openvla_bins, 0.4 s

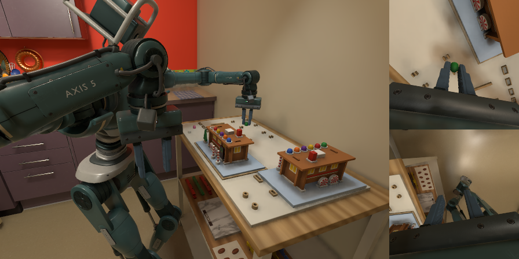R -82 78 399, 0 93 38, -91 16 -38, 40. L 249 -35 940, 2 93 38, -92 -14 37, 17. Base. Camera 446, 0 -92 -38

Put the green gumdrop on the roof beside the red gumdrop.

128 128 128 128 128 128 93 65 112 94 129 110 120 29 128 128 128
